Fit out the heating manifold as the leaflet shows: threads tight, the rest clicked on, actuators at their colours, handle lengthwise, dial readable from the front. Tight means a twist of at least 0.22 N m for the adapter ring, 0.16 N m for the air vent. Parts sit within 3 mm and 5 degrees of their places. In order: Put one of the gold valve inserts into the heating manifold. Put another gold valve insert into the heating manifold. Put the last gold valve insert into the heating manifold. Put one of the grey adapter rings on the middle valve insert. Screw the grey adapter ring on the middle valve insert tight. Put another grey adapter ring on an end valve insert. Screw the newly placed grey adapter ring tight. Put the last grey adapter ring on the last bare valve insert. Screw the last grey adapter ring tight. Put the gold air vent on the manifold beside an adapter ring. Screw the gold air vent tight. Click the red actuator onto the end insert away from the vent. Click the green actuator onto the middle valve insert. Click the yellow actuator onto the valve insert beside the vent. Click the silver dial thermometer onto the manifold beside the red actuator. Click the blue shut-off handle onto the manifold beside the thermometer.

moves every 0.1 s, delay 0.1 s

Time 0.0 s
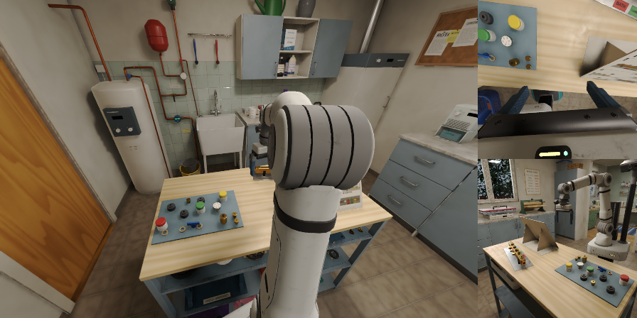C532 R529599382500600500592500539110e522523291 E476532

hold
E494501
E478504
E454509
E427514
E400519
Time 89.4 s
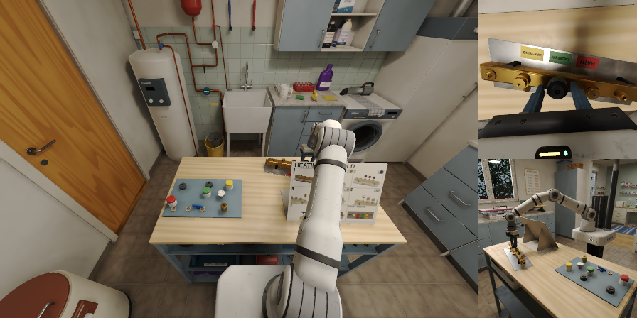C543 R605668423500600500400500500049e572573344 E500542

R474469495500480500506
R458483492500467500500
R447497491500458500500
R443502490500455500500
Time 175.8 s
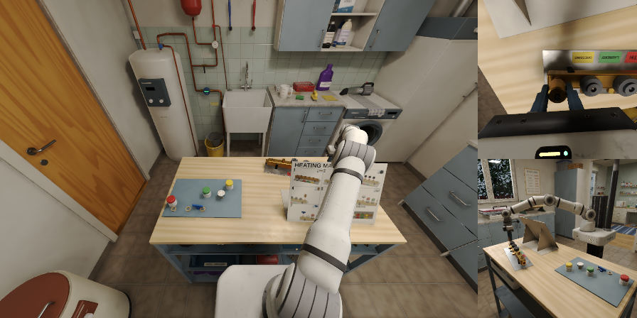C543 R638667415500600500401500517031e589583340 E500542

hold
R500500500501500500510
hold
hold
hold
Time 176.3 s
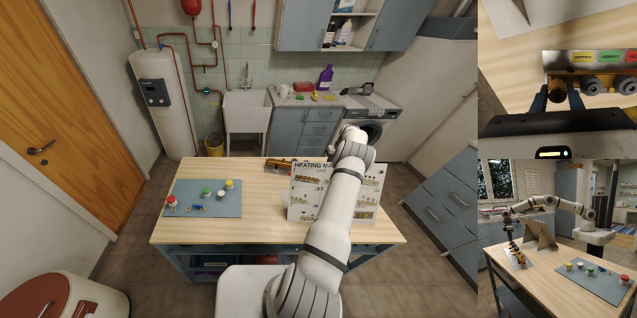C543 R638667415500600500402500518039e589583340 E500542

R500499500500497500500
R500499500500482500500
R500500500500464500500
R500500500500452499500
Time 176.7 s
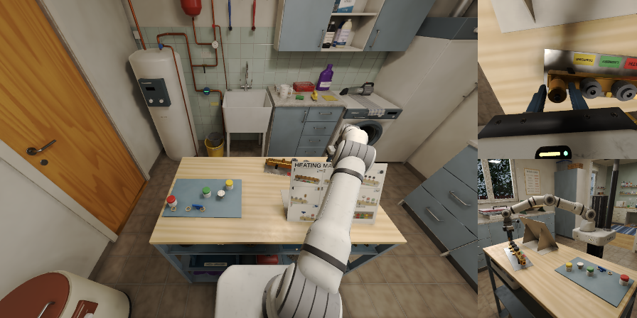C543 R638667415500600500400500500041e589583340 E500542

R500500500500446499500
R500499500500443500500
R500500499500443500500
R500500499500443500500
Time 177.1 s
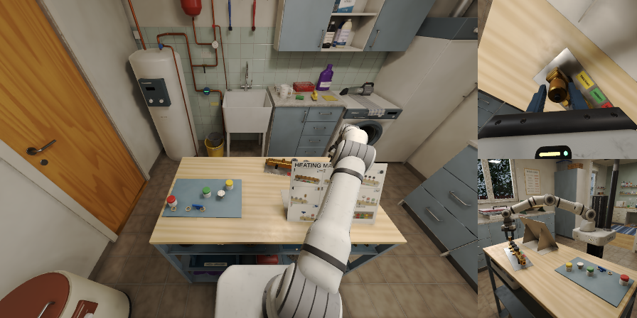C543 R638667415500600500429500429041e589583340 E500542

R499499500500443500500
R500500500500443500500
R500500500500443500500
R500500500500443500500
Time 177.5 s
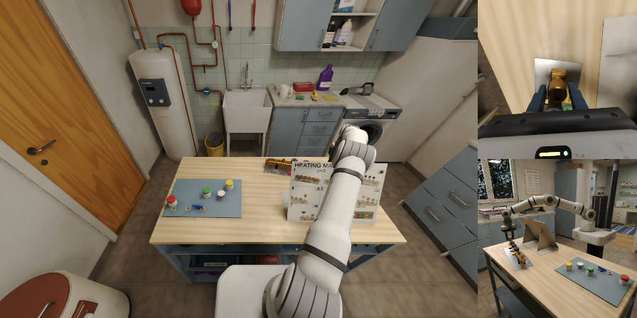C543 R638667415500600500505500400041e589582339 E500542

R500499500500443499500
R500500500500443499500
R500500500500443500500
R500500499500443500500
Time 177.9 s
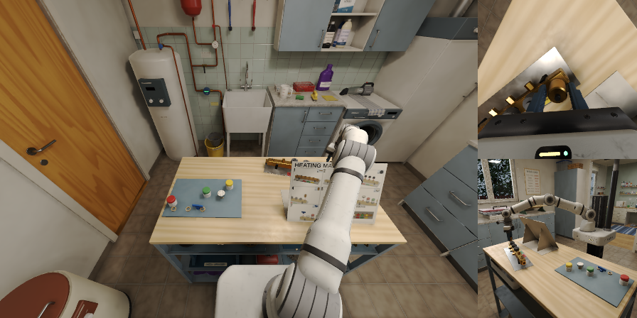C543 R638667415500600501577500436041e589582340 E500542

R500500499500443500500
R500499500500442499500
R500500500500442499500
R500500500500443499500
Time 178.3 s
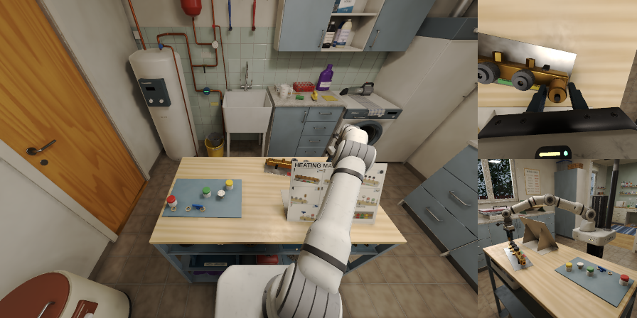C543 R638667415500600500599500515041e589582340 E500542

R500499500500444500500
R500499500500448500500
R500500500500455500500
R500500500500473499500
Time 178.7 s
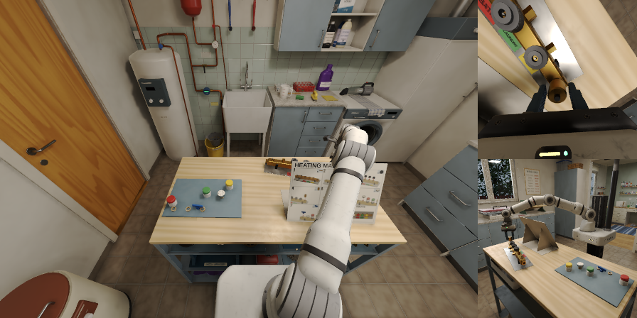C543 R638667415500600500560500580041e589583340 E500542

R500500499500490499500
hold
R500499500500500500460
hold
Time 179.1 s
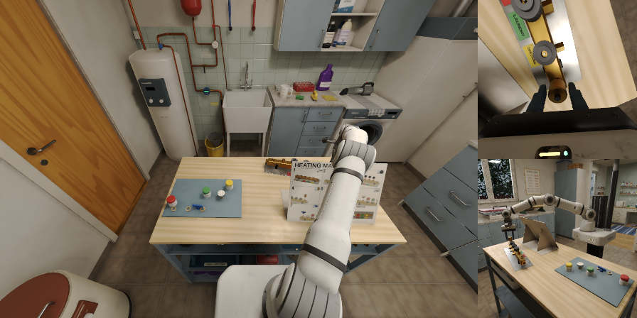C543 R638667415500600500546500589041e589582340 E500542

hold
hold
R500500500
hold
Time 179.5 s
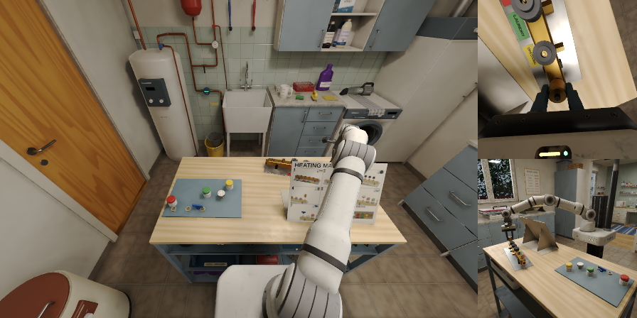C543 R638667415500600500546500589031e589582340 E500542

R500500500500503500500
R500500500500519500500
R500500500500536500500
R500500500500548501500
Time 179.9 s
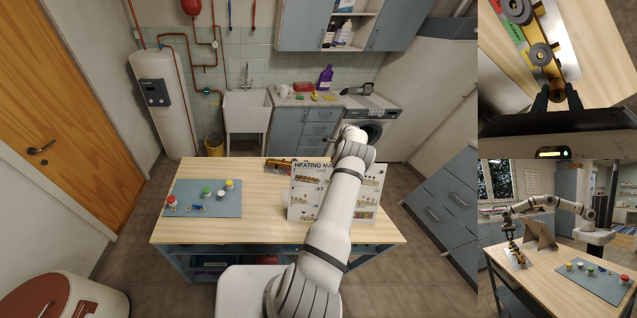C543 R638667415500600500561500579031e589582340 E500542

R500500500500554501500
R500500500500557500500
R500500500501557501500
R500500500501557501500
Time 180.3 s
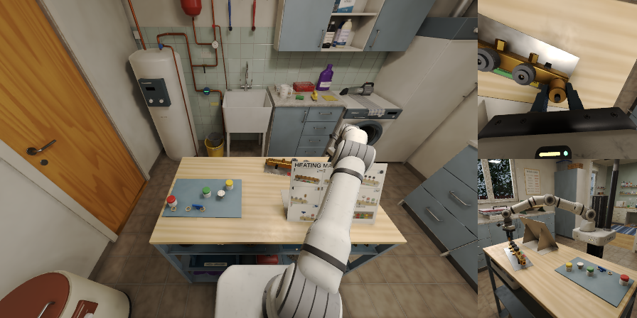C543 R638667415500600500599500513031e589583340 E500542

R500500500500557501500
R500500500500557501500
R500500500501557500500
R500500500501557500500
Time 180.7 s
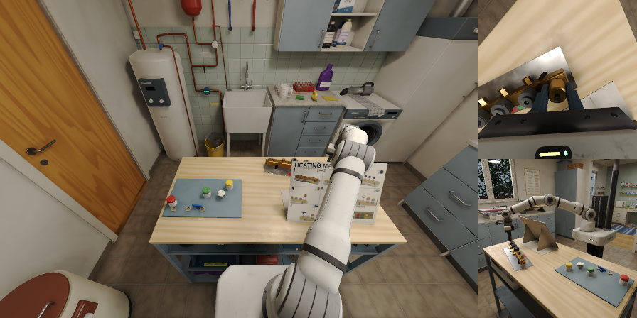C543 R638667415500600500576500435031e589583340 E500542

R500500500501558501500
R499500500501558501500
R499500500501557500500
R499500500501557500500
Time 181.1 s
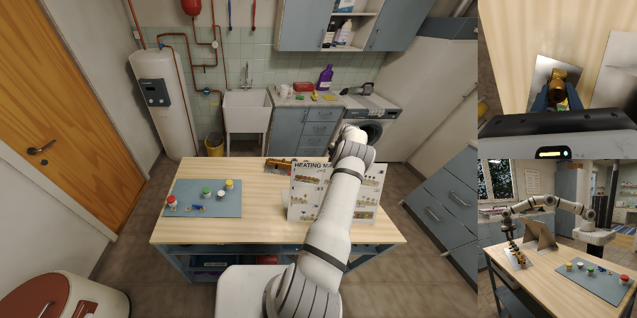C543 R638667415500600500503500400031e589583340 E500542

R500500500501557500500
R500500500501557500500
R500500500501557500500
R500500500501557500500
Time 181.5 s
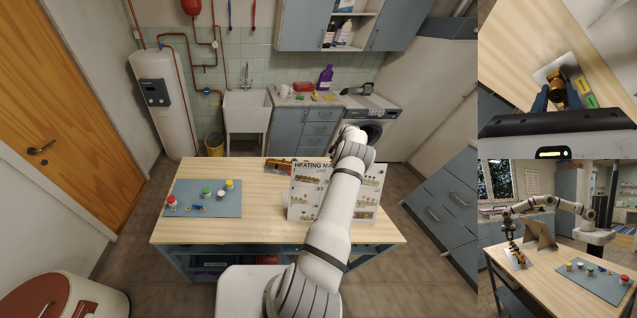C543 R638667415500600499428500430031e589583340 E500542

R500500500501557500500
R500500500501553500500
R500500500501545500500
R500500500501527500500
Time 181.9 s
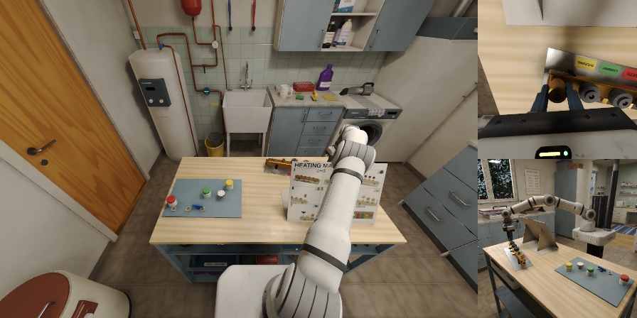C543 R638667415500600500400500502031e589583340 E500542

hold
hold
hold
R500500500501500500510
hold
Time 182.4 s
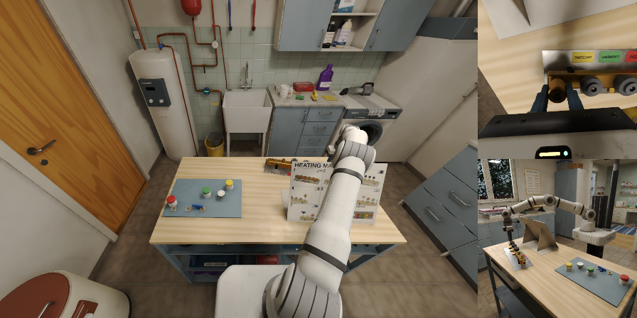C543 R638667415500600500402500517031e589583340 E500542

hold
hold
R500500500500490500500
R500500500500473500500
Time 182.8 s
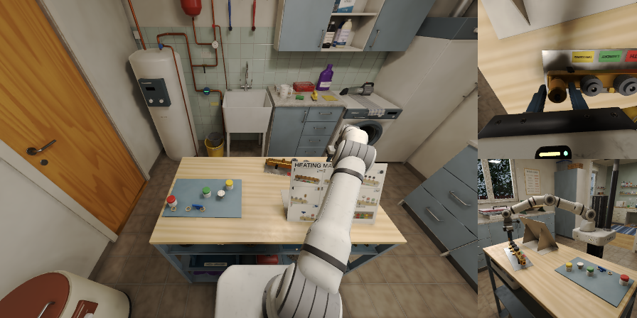C543 R638667415500600500402500518041e589582340 E500542

R500500500500457499500
R500499500500448499500
R499499500500445500500
R500500500500443500500
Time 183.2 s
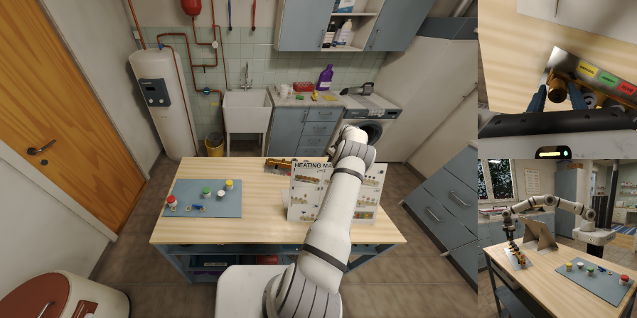C543 R638667415500600500407500463041e589582340 E500542

R500500500500443500500
R500500499500443500500
R500500499500443500500
R500500500500443499500
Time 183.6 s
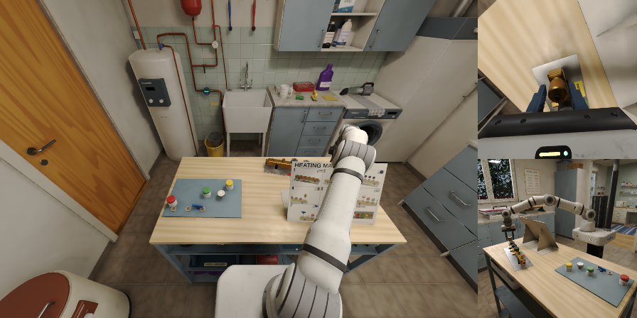C543 R638667415500600500464500407041e589583340 E500542

R500499500500443499500
R500499500500443500500
R500500500500443500500
R500500500500443500500
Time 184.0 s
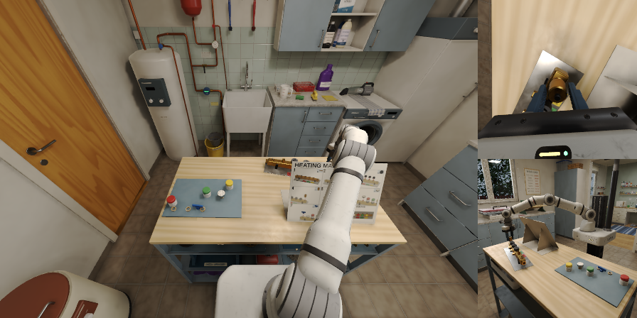C543 R638667415500600501545500411041e589582340 E500542

R500500500500443499500
R500500499500443499500
R500500499499442500500
R500499500499442500500
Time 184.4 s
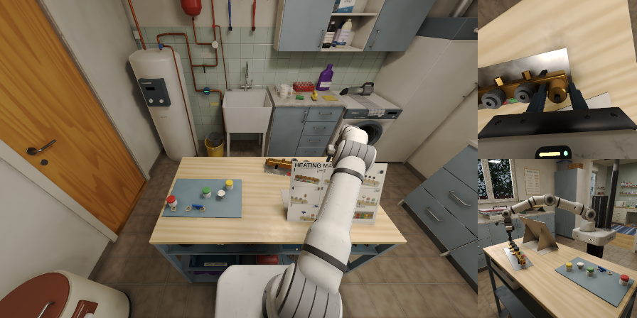C543 R638667415500600501596500473041e589582339 E500542

R500500500500443500500
R500499500501443500500
R500499500501446499500
R500500500500450499500
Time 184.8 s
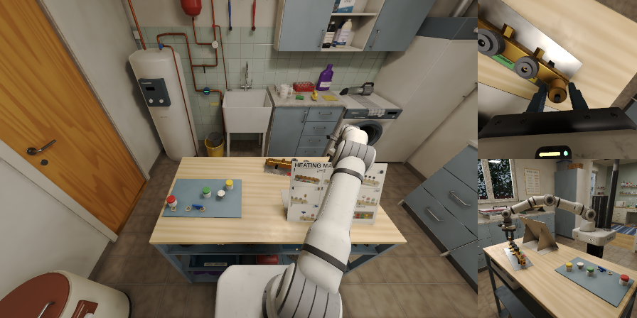C543 R638667415500600500584500554041e589583340 E500542

R500500500500463500500
R500500500500482500500
hold
hold
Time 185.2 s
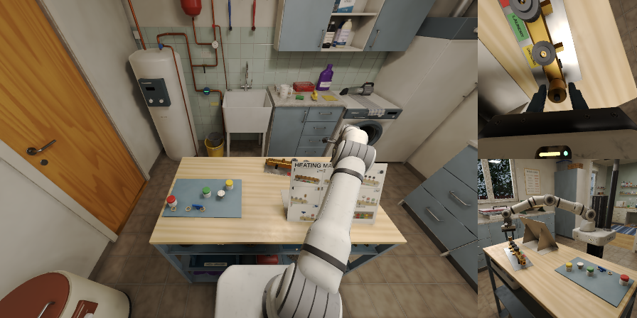C543 R638667415500600500546500589041e589583340 E500542

R500500500500501500460
hold
hold
hold
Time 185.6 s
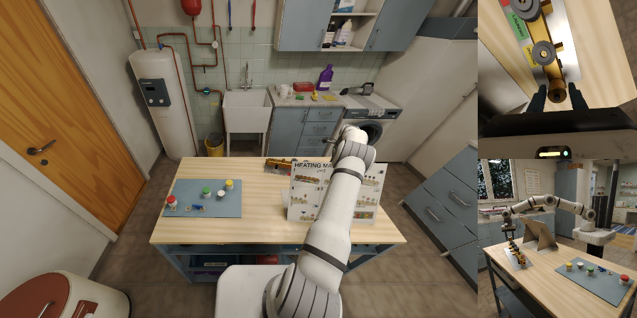C543 R638667415500600500546500589041e589583340 E500542

R500499500
hold
R500499500500510500500
R500499500500527500500
